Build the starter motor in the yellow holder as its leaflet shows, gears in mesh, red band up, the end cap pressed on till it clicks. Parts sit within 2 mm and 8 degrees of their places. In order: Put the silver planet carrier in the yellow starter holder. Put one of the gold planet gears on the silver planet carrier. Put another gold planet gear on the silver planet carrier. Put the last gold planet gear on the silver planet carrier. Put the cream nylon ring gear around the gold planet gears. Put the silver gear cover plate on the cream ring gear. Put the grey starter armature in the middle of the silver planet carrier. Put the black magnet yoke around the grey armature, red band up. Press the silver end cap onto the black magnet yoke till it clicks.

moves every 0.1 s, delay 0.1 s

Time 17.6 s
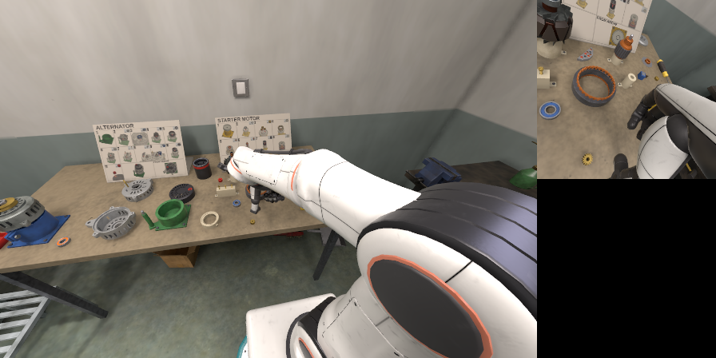C541 R490642366492599488552514584025t523533656i524597657m509562606r486557594l470555584e534534263

R477511488498496502500t500502498i500498500
R487506493
R496502497499499502500t500501500
hold
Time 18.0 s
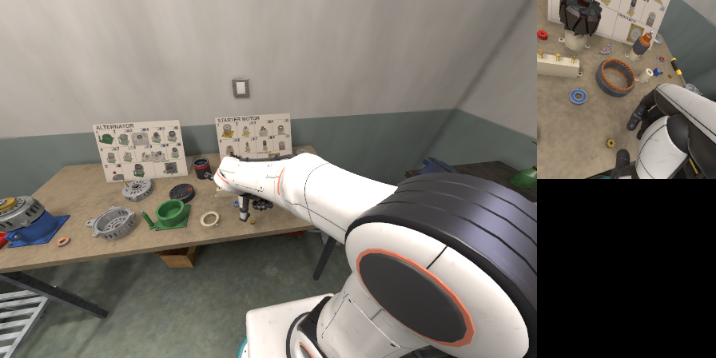C541 R483646362491599486549517586022t523535655i524595657m509562606r486557594l470555584e533534264

Rt501503500i501497499m500500499r500500499l500500499
Rt501503500i500499500m500501500r499500500l500500501
R501502500t500502499i500498499m500500499l500501500
R501506501t500501500i500501500m500500501l500500501
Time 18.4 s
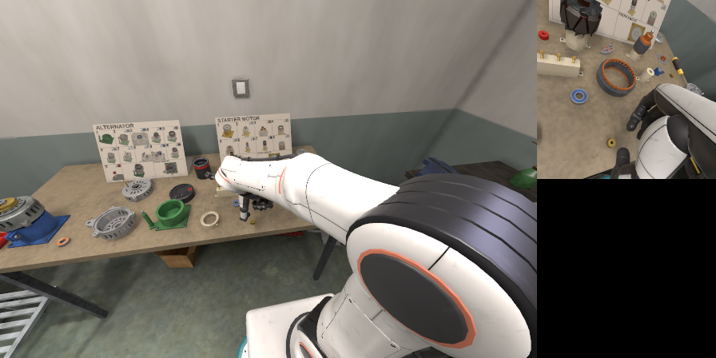C541 R483646362491598485548517586018t524538654i524594656m509562605r486557594l470556585e533534264

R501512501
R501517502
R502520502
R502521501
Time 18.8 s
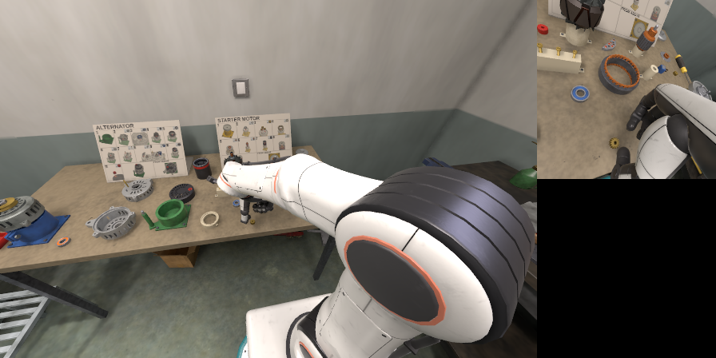C541 R484653363491598485548518586018t524539655i525595656m509562606r485557594l469555585e530534268

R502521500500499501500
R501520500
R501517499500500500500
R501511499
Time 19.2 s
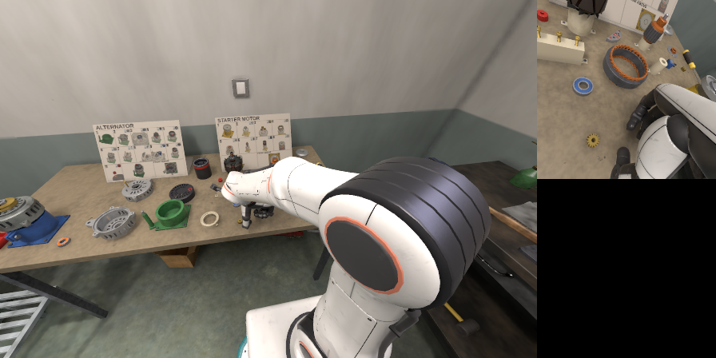C541 R484662363491598484548518586018t524539655i525595656m509562606r485557594l469555585e528535272

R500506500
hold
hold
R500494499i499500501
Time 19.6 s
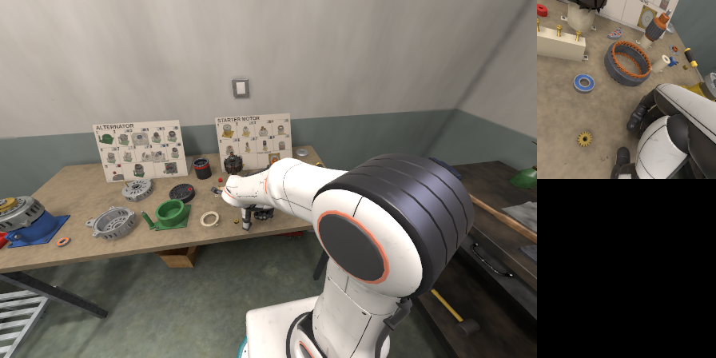C541 R484663363491598485548518586018t524539655i525594656m509562606r485557594l469555585e527535273

R498488499
R488484500
R477484501
R468489502500501500500
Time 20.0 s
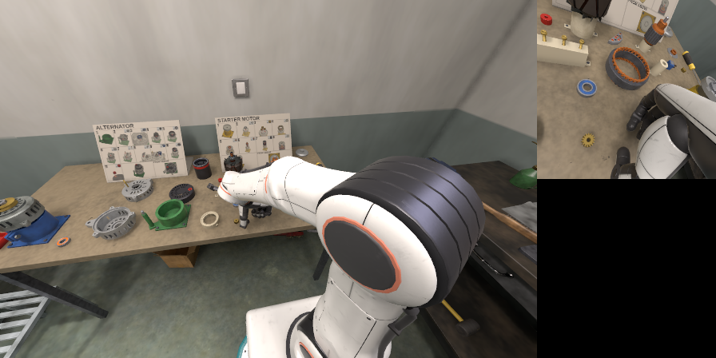C541 R478657363491598485548518586018t524539655i524595657m509562606r485557594l469555585e527535272

R467495502
R473498501
R483499500
R493499500
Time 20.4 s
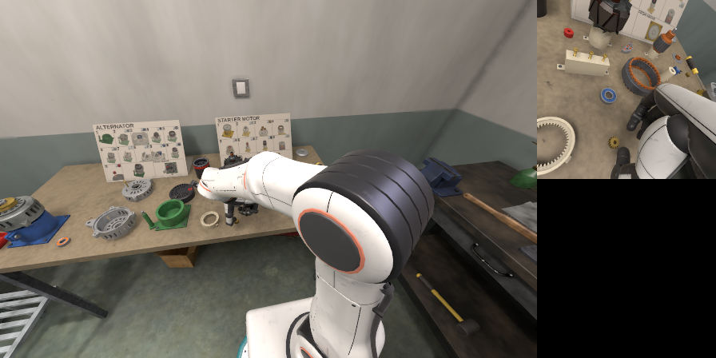C541 R466656364491598485549517585018t524539655i524595657m509562606r485557594l469555585e522536276

hold
hold
R502499499500500500500
hold
